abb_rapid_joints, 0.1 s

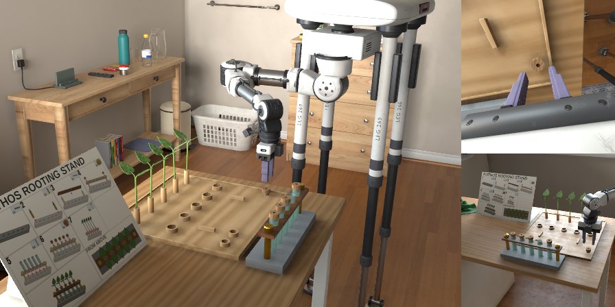R joints 83 91 -97 140 86 -85 -43, 543 -74 76, 0 0 -100, -99 -17 0, 37. Torso joints 650. Base. Camera 2021 689 775, -80 -49 -35, -53 85 2
MoveAbsJ [83.4,91.5,-96.6,140.0,85.7,-84.6,-43.0], vmax, fine, tool0;
g_MoveTo 37.0;
Set_torso [650.4];
Set_base [0.0,0.0,0.0];

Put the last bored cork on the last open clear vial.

MoveAbsJ [83.4,91.1,-97.4,139.9,84.9,-84.4,-42.9], vmax, fine, tool0;
Set_base [0.1,0.0,0.0];
